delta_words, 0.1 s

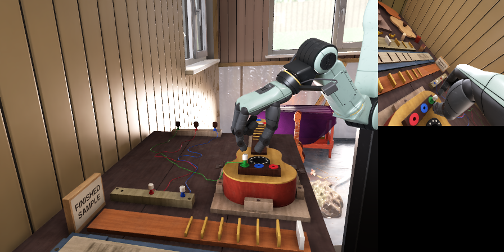R 138 245 634, -18 98 6, -98 -17 -14, 11, tips 19 32 149, 22 72 148, 8 53 90, -13 49 80. Base. Camera 397, -1 28 96, 100 5 0

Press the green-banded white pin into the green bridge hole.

R left 45 up 8 near 3 tipaway 2 tipright 1 open 2t500500500i498504502m500500499r500500499
